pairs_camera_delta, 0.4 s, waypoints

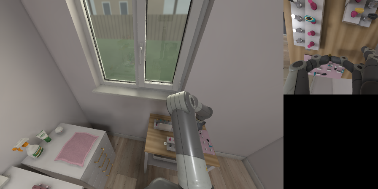R 450 337 860, 0 77 64, 6 -63 77, 3, tips 0 -16 157, 30 101 173, 0 10 161, -30 107 171. Base. Camera 891, 0 -79 -62

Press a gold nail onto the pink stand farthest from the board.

position x=-23 y=+48 z=-50 rotation rx=-0.5 ry=+14.4 rz=+11.2 grip=-3 thumb thumb_x=+0 thumb_y=+2 thumb_z=-1 index index_x=+0 index_y=-2 index_z=+1 middle middle_x=+0 middle_y=-6 middle_z=-3 ring ring_x=+0 ring_y=+4 ring_z=-3 | base forward=+0 left=+0 turn_left=+0.0
